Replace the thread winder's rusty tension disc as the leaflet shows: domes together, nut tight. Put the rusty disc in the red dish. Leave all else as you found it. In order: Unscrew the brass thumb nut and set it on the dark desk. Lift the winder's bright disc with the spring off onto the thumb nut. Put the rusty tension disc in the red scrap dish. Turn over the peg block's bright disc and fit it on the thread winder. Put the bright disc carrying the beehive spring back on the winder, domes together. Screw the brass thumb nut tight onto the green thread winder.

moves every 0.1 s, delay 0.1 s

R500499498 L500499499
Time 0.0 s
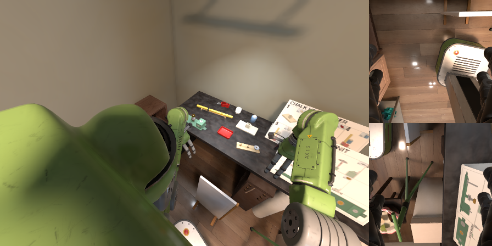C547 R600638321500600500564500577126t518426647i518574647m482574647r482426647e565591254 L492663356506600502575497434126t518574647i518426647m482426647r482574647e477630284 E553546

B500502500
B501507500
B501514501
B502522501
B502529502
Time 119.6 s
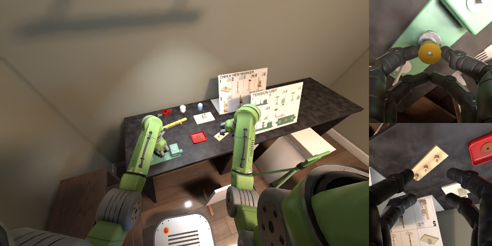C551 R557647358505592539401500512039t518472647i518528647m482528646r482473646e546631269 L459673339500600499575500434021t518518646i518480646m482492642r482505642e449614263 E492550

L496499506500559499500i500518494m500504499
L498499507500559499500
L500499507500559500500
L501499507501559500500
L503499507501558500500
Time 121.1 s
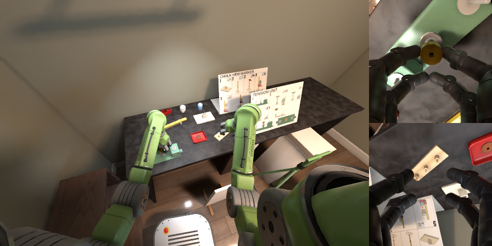C551 R557647358505592539401500512039t518472647i518528647m482528646r482473646e545630269 L464672346500600500416500555022t518519647i518481646m482491643r482506643e451623270 E492550

L505499491500559500500t500490497i500511497m500501500r500499500
L503500490500558500500i500512496
L501500490500558500500r500498499
L499500490500559500500i500511496
L498500490499559500500t501491497i500510497r500500499
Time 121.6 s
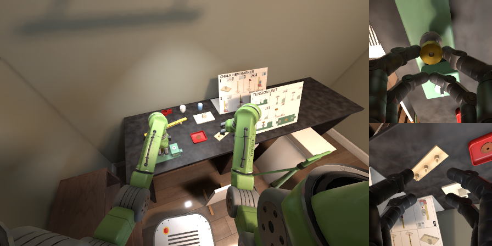C551 R557647358505592539401500512039t518472647i518528647m482528646r482473646e545630269 L465672342500600501516499599021t518519647i518481647m482491643r482506643e451628268 E492550

L497500491499554500500i500509497m500499500r500501501
L497500494500535500500t500492497
L498500497500514500500
hold
hold
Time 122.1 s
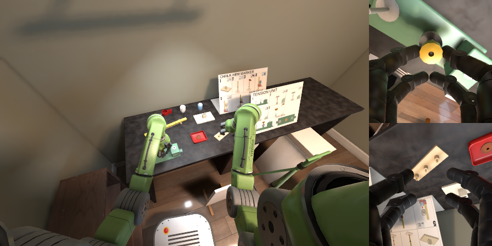C551 R557647358505592539401500512039t518472647i518528647m482528646r482473646e545630269 L465672340500600500563500577022t518519647i518481647m482490643r482507643e451630266 E492550

L500499499500499500500t500494498i500507498
Lt500498499i500502499
L500500499500498500500t500501500i500499500r500501500
L500500499500494500500t500501500i500499500m500498500r500502500
L501499502500474500500t500502500i500498500m500497500r500503500
L502499505500452500500t500502500i500498500m500497500r500503500
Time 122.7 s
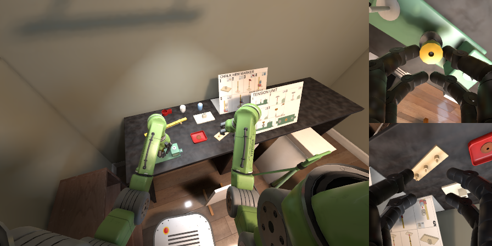C551 R557647358505592539401500512039t518472647i518528647m482528646r482473646e545630269 L465672340500600500557500582025t518521647i518480647m482489643r482508643e451630267 E492550

L502499507500440500500t500505500i500495500m500492501r500508501
L500499508501437500500t500505500m500490502r500513502
L498499508501437500500m500491503r500512503
L496499507500436500500t500499500m500493502r500509502
L495499506500436500500
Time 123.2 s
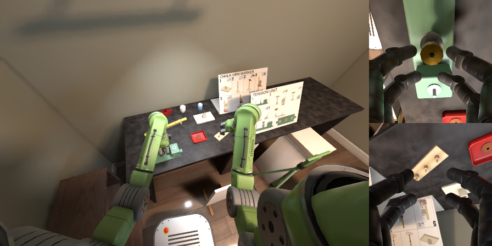C551 R557647358505592539401500512039t518472647i518528647m482528646r482473646e545630269 L465672344500600500456500590036t518527647i518475647m482478646r482521646e451624270 E492550

L493499505501437500500
L492499503501438500500e497494502
L491499501500437500500r500501500e497496501
L491499500500437500500
L491499498500437500500
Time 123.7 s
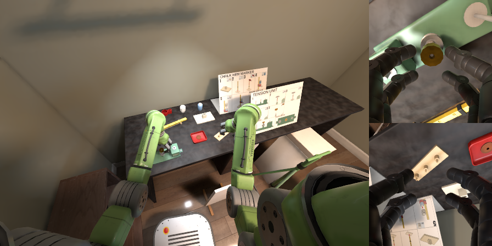C551 R557647358505592539401500512039t518472647i518528647m482528646r482473646e545630269 L461672346500600500400500499034t518525647i518474647m482476646r482524646e450620271 E492550

L492499495500437500500
L492499494500436500500
L494499493500437500500
L496499491500437500500
L497500490500437500500
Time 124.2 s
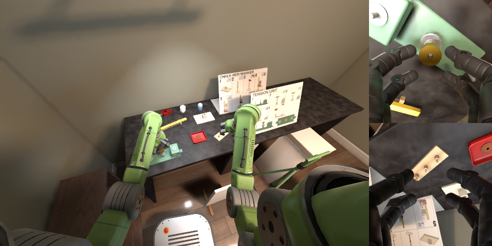C551 R557647358505592539401500512039t518472647i518528647m482528646r482473646e545630269 L458672344500600499457499410034t518525647i518474647m482476646r482525646e449616267 E492550

L499500490500437500500
L501499491500437500500
L503499491500437500500e500495493
L505499492500437500500e501501494
L506499493500437500500e501502495
